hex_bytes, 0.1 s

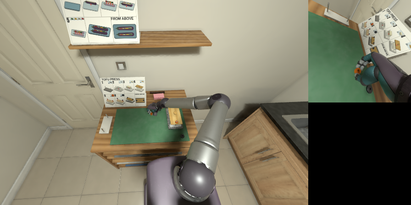R -20 839 562, 0 100 0, -85 0 52, 15, tips 16 33 123, 23 63 125, 6 63 124, -10 42 56, -22 42 52. Base. Camera 934, 0 77 63, 100 0 0

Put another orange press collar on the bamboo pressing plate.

6EF73A7A9800800800FFF8008008008008008008008008008048167FB7F98097EC800800800
